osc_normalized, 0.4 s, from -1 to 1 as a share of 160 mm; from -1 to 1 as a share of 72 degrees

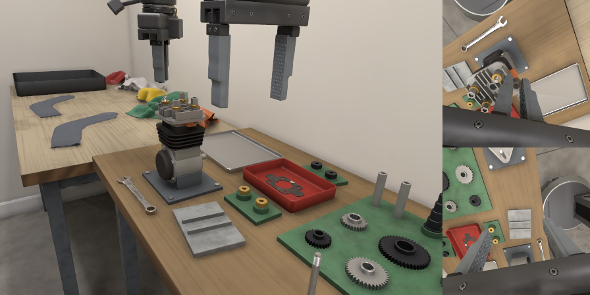R 444 -298 266, 0 0 -100, -100 -6 0, 76. L 459 55 232, 0 1 -100, 63 78 1, 12. Base. Camera 235 -590 339, 47 80 -37, 87 -49 3

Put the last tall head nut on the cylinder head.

[0.000, 0.000, 0.000, 0.000, 0.000, 0.000, -0.38, -0.024, -0.177, -0.090, 0.004, 0.000, 0.075, 1.00, 0.000, 0.000, 0.000]
